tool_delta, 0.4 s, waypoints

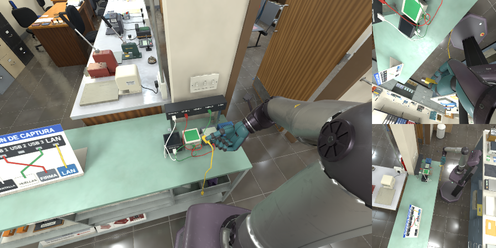R 82 456 303, -98 8 -20, 8 100 0, 0, tips 15 36 124, 16 57 125, 6 45 63, -10 43 56, -22 42 51. Base. Camera 1685, 0 77 64, 100 0 0

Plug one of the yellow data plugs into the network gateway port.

R494403582500489499500t506535483i508466481m500501500r500501499l500500500 B500500500
